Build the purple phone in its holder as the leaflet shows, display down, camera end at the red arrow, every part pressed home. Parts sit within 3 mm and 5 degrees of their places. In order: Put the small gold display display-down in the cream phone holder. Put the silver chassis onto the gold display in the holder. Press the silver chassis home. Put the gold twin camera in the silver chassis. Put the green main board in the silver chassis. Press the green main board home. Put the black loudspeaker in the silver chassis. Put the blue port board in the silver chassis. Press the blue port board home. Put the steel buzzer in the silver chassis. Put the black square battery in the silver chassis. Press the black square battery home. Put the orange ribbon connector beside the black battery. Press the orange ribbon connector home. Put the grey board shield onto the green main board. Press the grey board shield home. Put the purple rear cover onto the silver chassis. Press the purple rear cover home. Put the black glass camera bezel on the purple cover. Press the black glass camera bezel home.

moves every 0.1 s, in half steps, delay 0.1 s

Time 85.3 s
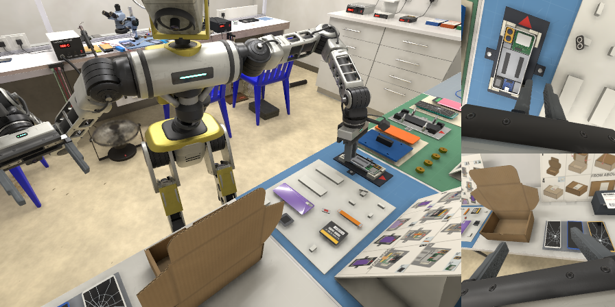C539 R414595341565552445438495422110e364620417 L602642420518598489427505432021e584564493

L448498415486480498500
L447500417490478502500
L447504417496478505500
L447508417497478505500
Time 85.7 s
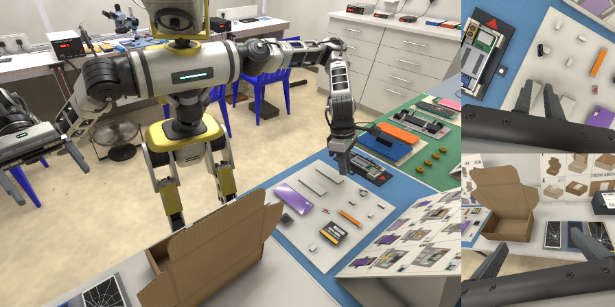C539 R414595341565552445438495422110e364620417 L591641402524595482438501421021e589573481

L448512419501478503500
L449516422501480498500
L454518429500484496500
L462522442500488496500
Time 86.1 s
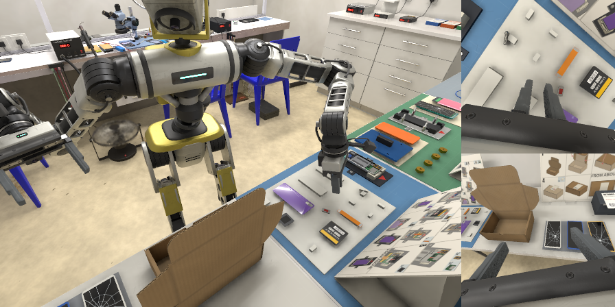C539 R414595341565552445438495422110e364620417 L579644384525596485452499413021e591586459

L475520459499492497500
L485516475
L494508490498498499500
hold
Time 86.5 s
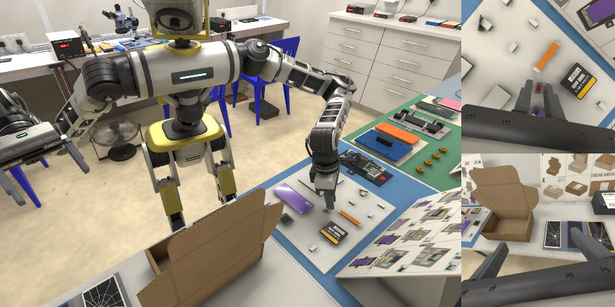C539 R414595341565552445438495422110e364620417 L574647375529595487457500410021e588592447

hold
hold
L500508500
L501516498
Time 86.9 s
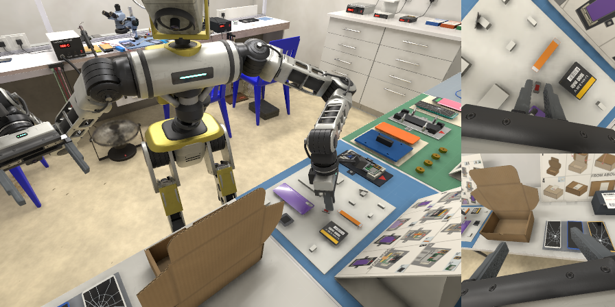C539 R414595341565552445438495422110e364620417 L573648374529595486458500409021e588592447

L501522498
L501524498
L500520500
L500512500
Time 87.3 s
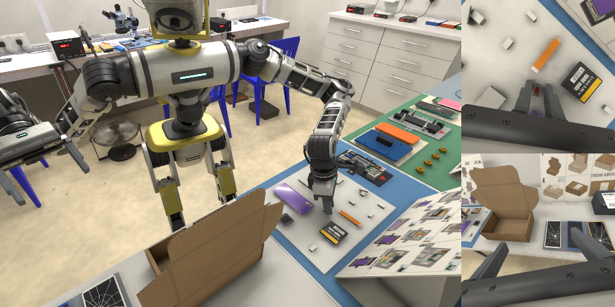C539 R414595341565552445438495422110e364620417 L573653374529595486458500409021e588594447

hold
hold
hold
L500500500500500500489
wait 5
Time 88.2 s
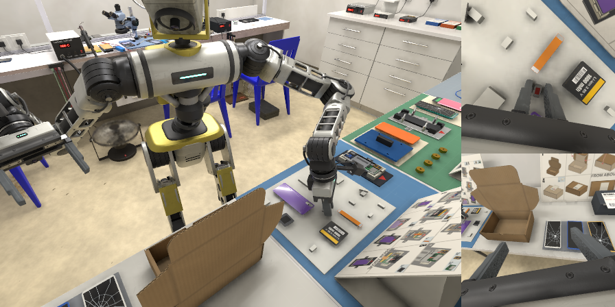C539 R414595341565552445438495422110e364620417 L573654374529595486458500409021e587595447

hold
hold
L500496500
L500492500
L504480506500502500500
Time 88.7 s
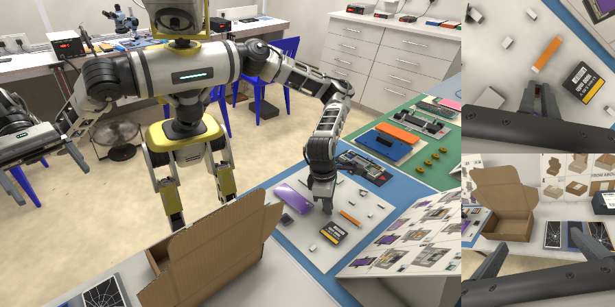C539 R414595341565552445438495422110e364620417 L573653374529595486458500409012e587594447

L510462516500504500500
L523452535500508500500
L537458562500514500500
L548470581500518500500
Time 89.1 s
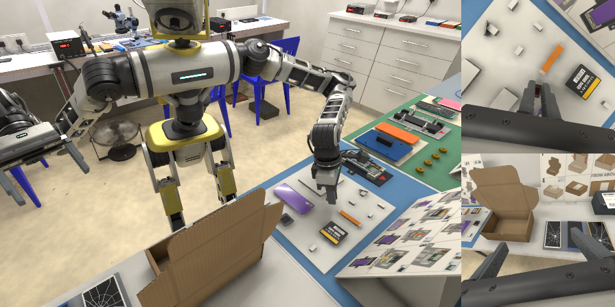C539 R414595341565552445438495422110e364620417 L577645379528595485454500411012e589590452

L553482588500522500500
L553488588502524501500
L553494588502524501500
L553498588500524500500
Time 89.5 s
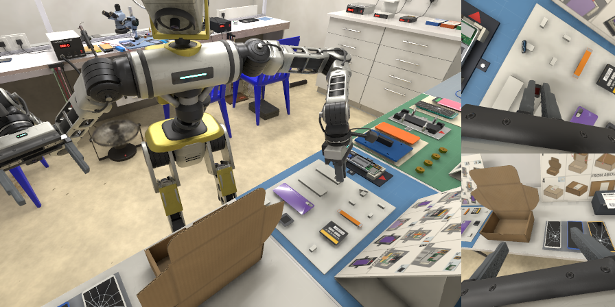C539 R414595341566552445438495422110e364620417 L588641398525595481440500420012e590578475

L553502588500524500500e465432592
L551506587500524500500e459440580
L553510588500522500500
L550514582500520500500
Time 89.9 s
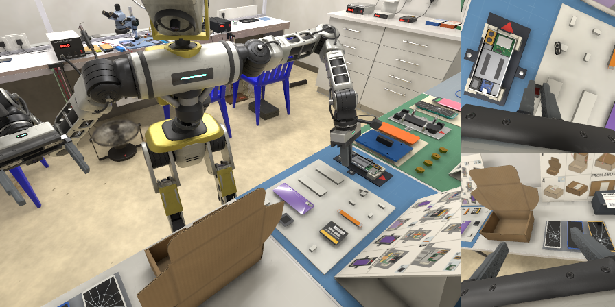C539 R414595341565552445438495422110e364621416 L599642416521595476427500432012e583564494

L544520574501516498500
L533518556501512498500
L521516535
L512510517500502500500
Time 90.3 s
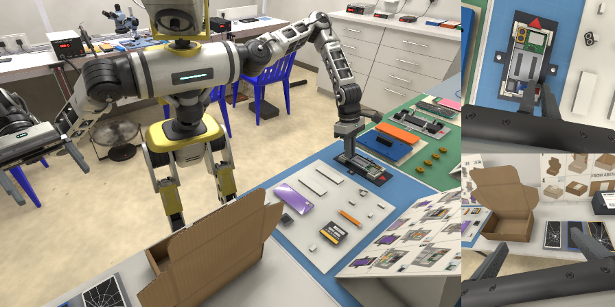C539 R414595341565552445438495422110e364621416 L607646430519595474420500440012e577556502

L505506507
L501502503
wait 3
L498502499
L498504499500502500500
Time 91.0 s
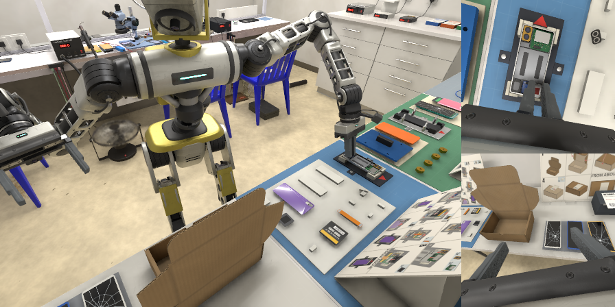C539 R414595341565552445438495422110e364621417 L608647432519595474420500440012e576555502

L498508499
L500508500
L500508500
L500506500
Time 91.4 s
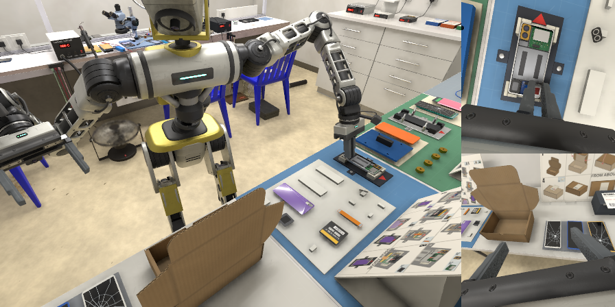C539 R414595341565552445438495422110e364621416 L608648432519595474419500441012e577556502

hold
L500502500
hold
L497502501
L496502500
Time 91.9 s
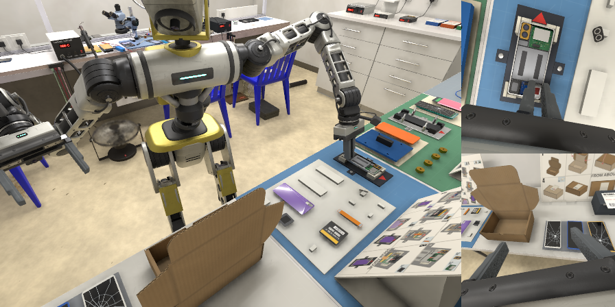C539 R414595341565552445438495422110e364621416 L608649432519595474419500441012e577556502

hold
hold
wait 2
L499500502502500501506
hold
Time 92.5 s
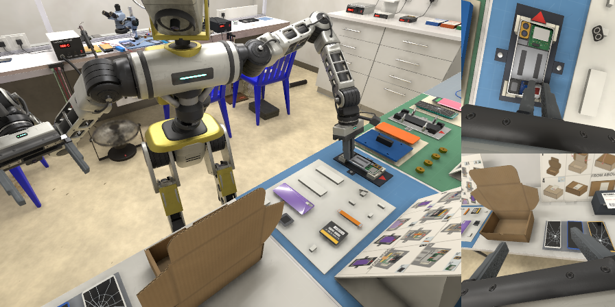C539 R414595341565552445438495422110e364621417 L608649432519595474419500441012e577556502

hold
L501500498
L501498498
L501492498
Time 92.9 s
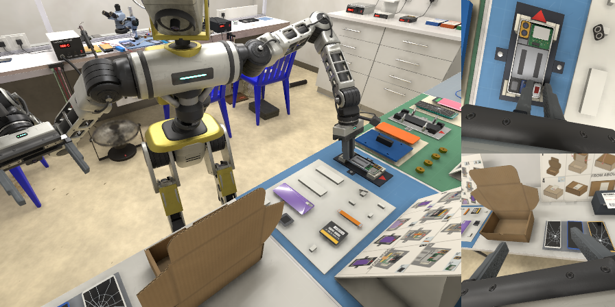C539 R414595341565552445438495422110e364621416 L607649432519595475419500441018e577556502

L500490500
hold
hold
hold
L500500500500500500482
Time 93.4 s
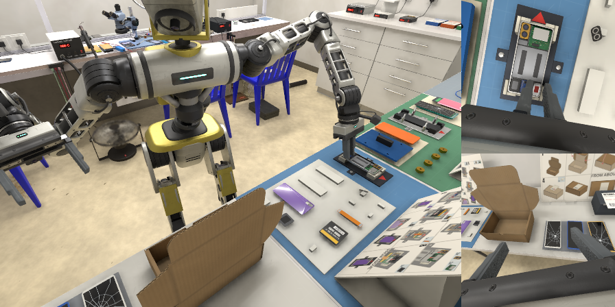C539 R414595341565552445438495422110e364621416 L607648432519595475419500441018e577555502

hold
hold
hold
L504500500
L510500503
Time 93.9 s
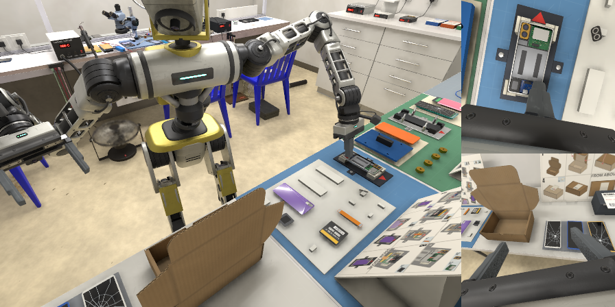C539 R414595341565552445438495422110e364621416 L607648432519595475419500441000e577555502

L510504503498500499500
L504510500
L500512500
L500512500
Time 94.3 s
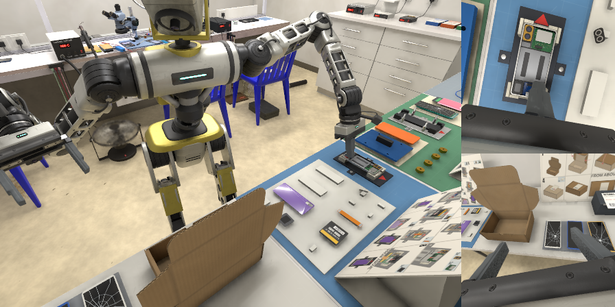C539 R414595341565552445438495422110e364621416 L609649432519595474419500441000e577556502

L502508501
L502506501
L501504503
hold
hold
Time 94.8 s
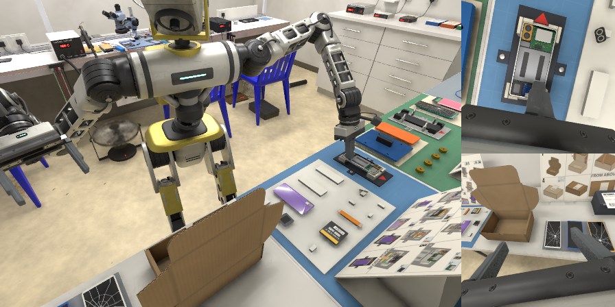C539 R414595341565552445438495422110e364621417 L609650432519595474419500441000e577556501

L502494501
L502484501
L500474500
L498474499
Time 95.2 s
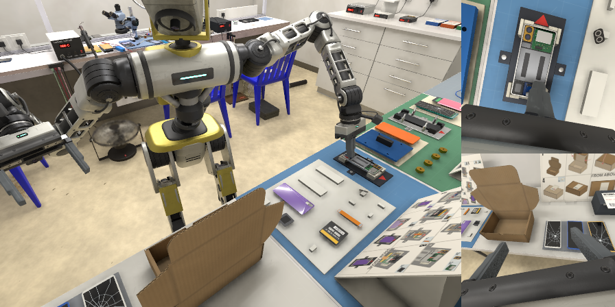C539 R415595341565552445438495422110e364621416 L609648432519595474419500441000e577555502

L500484500
hold
L500500500
hold
L499500497499500502540
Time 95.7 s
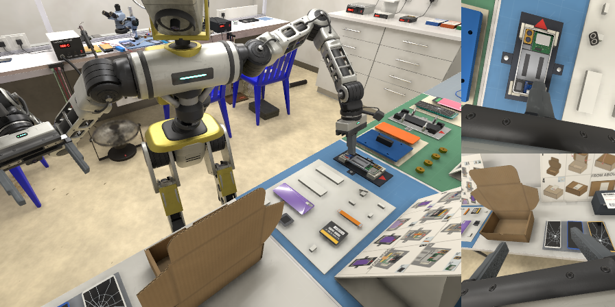C539 R414595341565552445438495422110e364621416 L609645432519595474419500441000e576554503

L495498491501500503540
L490494480502498501540
L481490457504498502525
L470488437
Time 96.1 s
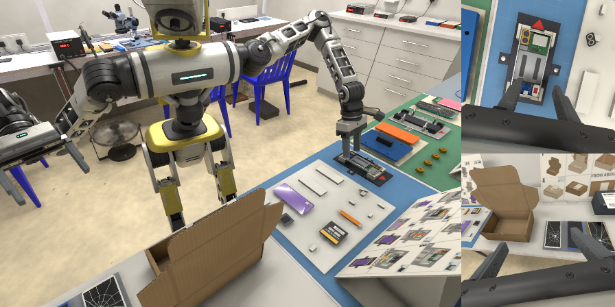C539 R414595341565552445438495422110e364621416 L608644430518595475420500441052e577555502

L462490422504500500500
L458492413
L458492407504498497500
L459494405500498496500
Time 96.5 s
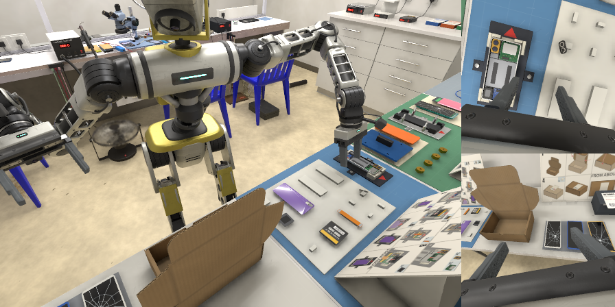C539 R414595341565552445438495422110e364621416 L600642415518596477420501440065e583563494

L457496404497498496500
L457498406496498498500
L457500406
L455502405500500504500e511552403
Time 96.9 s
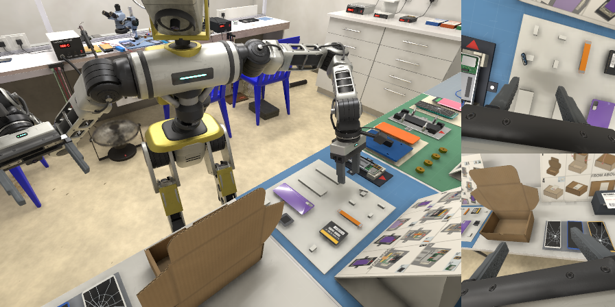C539 R414595341565552445438495422110e364621416 L591641394521595477421502439065e590577478

L454504407506500512500e505540393
L453506409513498515500e496538385
L452512410518498518500
L450514414522500519500
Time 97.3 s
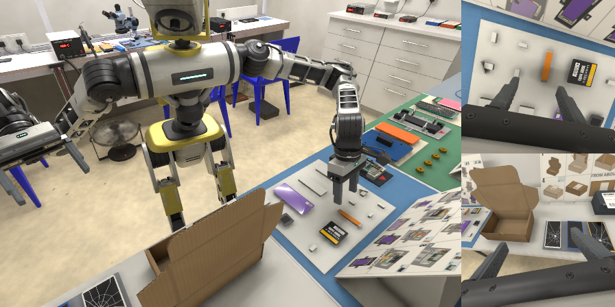C539 R414595341565552445438495422110e364621416 L582642374514597481421500438065e591587455

L455516423523500518500
L462518435520500514500
L474516457512500508500
L485512475505500504500
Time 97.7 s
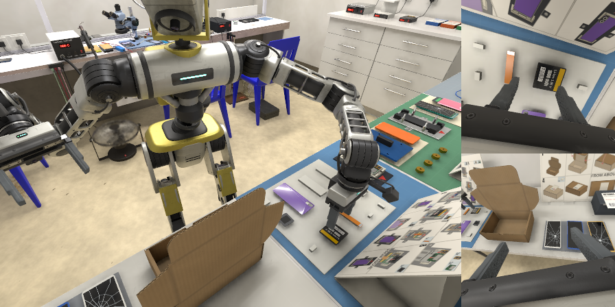C539 R414595341565552445438495422110e364621416 L572645358502600498422500438065e584592430

L496506489
L500502496
hold
hold
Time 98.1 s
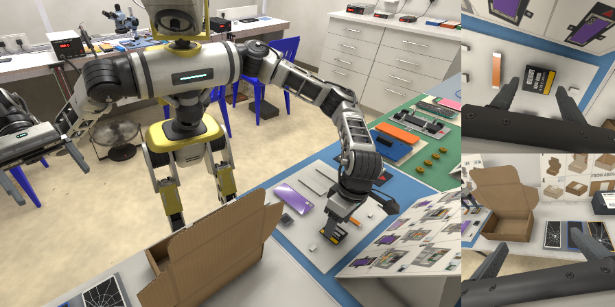C539 R414595341565552445438495422110e364621416 L570647355500600500422500438065e582593426

L500508500
L500516500
L500522500
L501524498
L500520500
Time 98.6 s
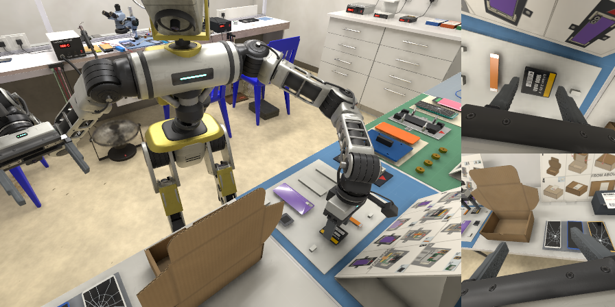C539 R414595341565552445438495422110e364621416 L570649354500600500422500438065e581594426

L500512500
hold
hold
L500500500
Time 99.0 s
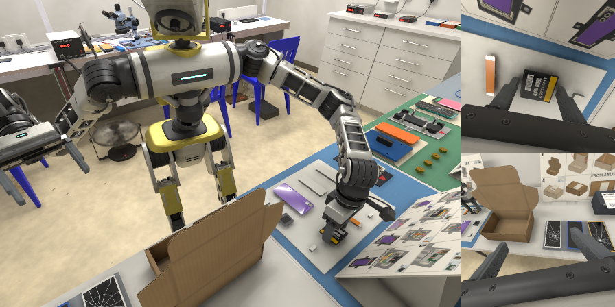C539 R414595341565552445438495422110e364621416 L570652354500600500422500438065e581595426

hold
L500500500500500500489
hold
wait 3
L500494500
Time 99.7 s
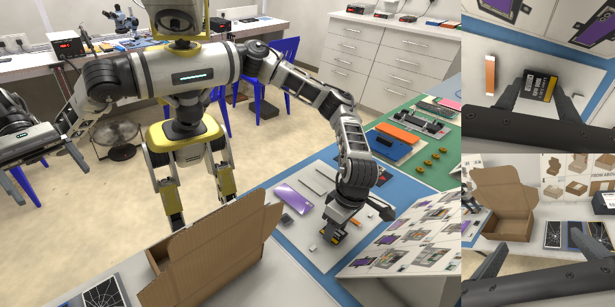C539 R414595341565552445438495422110e364621416 L570652354500600500422500438056e581595426

L501486503500498500500
L510470516498492499500
L522460533494484495500
L542462556485472490500
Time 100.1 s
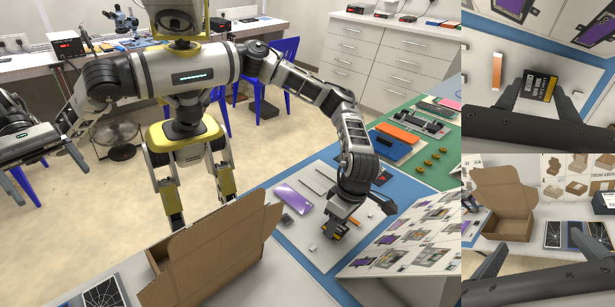C539 R414595341565552445438495422110e364621416 L572648357501600499424499435056e582594427

L557472576477458489500
L565480587471448486500
L564486588471444486500
L563490590476440491500
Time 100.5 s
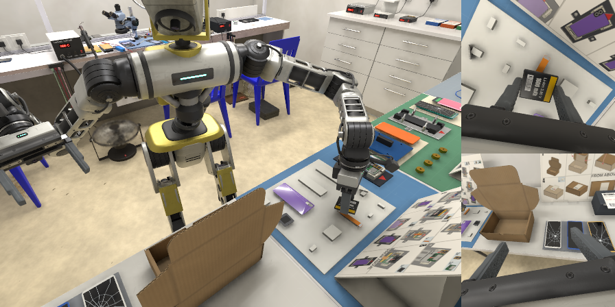C539 R415595341566552445438495422110e364621416 L584642373513598483448492415056e590589449

L562494592482438496500
L561500594488436503500
L560502596494436508500
L560506597503436517500
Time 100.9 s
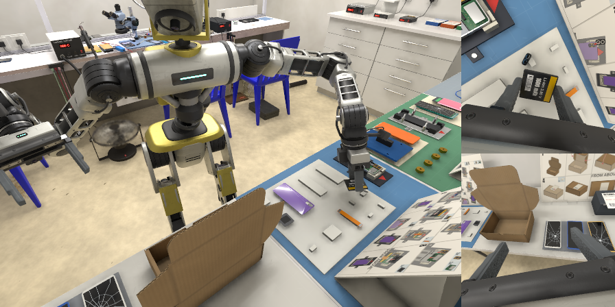C539 R414595341566552445438495422110e364621416 L597642392524595479491481402056e591581473

L557508598508438524500
L554512599510440529500
L551514598510446529500
L545516586509456527500
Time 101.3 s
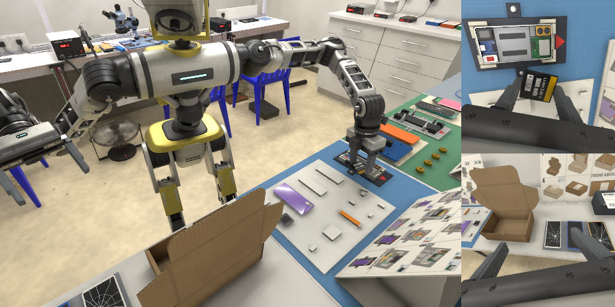C539 R414595341565552445438495422110e364621416 L609644414513599494538489408056e588572484

L539518572507466521500
L527516551506476512500
L517512530505486504500
L507508512
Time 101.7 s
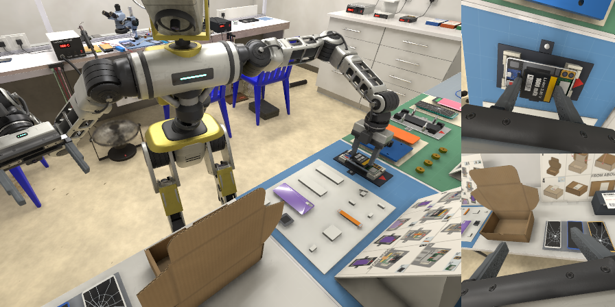C539 R414595341565552445438495422110e364621416 L616647427501600500559499419056e586568488

L503504504
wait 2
L499502502
L499504502499500502500
L499506502
